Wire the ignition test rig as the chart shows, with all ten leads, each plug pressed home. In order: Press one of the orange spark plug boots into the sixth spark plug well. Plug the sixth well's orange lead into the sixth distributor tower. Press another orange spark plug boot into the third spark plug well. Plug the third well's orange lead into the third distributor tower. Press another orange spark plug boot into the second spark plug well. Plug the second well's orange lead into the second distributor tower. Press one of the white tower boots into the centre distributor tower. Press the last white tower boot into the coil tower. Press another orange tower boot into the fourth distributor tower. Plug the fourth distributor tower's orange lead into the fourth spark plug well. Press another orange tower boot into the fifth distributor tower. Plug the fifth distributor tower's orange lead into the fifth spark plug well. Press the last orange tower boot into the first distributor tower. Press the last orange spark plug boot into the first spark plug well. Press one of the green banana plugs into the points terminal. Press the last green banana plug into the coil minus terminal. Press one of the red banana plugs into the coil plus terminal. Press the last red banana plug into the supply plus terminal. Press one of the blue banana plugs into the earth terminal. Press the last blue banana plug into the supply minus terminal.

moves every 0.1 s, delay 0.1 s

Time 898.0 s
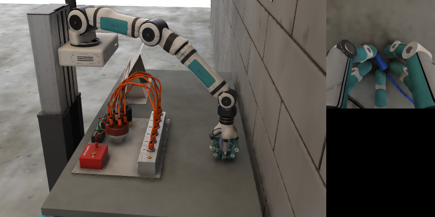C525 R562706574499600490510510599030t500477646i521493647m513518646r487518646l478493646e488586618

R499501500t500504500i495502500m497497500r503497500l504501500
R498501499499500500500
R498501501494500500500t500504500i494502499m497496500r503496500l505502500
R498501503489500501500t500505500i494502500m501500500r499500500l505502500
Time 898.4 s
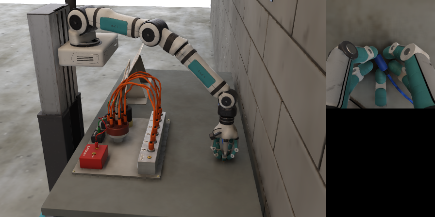C525 R562706574499599489510511599025t500479647i518494647m512516647r488517647l481494647e488586618

R498501505485500502500t500501500m500501500r499501500l505502500
R499502506482500502500t500500499i495501500l505502500
R499501506480500502500i494502500l505502500
R499501506480500502500i499500499l503501500
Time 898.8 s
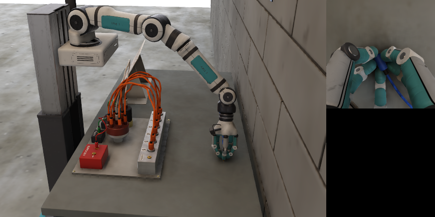C525 R563706575497595469510531595023t500479648i513496647m511514646r488515645l486496647e490582624

R499501506481500502500t500510496i488504492m494493496r505494496l511503493
R499501505484500502500t500517491i478507483m488485489r512485489l521506484
R499500503490500501500t500521488i471510477m484479482r516479483l528509477
Rt500515491i471509477r516481484
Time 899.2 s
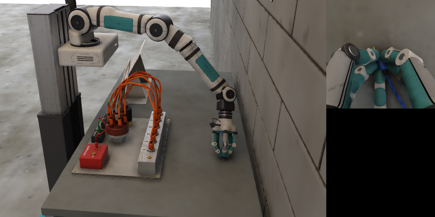C525 R563706577494583444508556582013t500487643i511497646m510511644r489512643l489497646e493586633

Rm484482484
Rt500512493i471509477m484483485r516484486
hold
hold
R499495500
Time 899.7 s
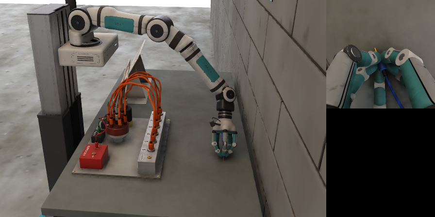C525 R563706577494582443509557581011t500488644i511497646m510510643r490511643l489497646e493586633

R498491500
R499485500
R499481500
R499475500i471509476m483484484r517485485
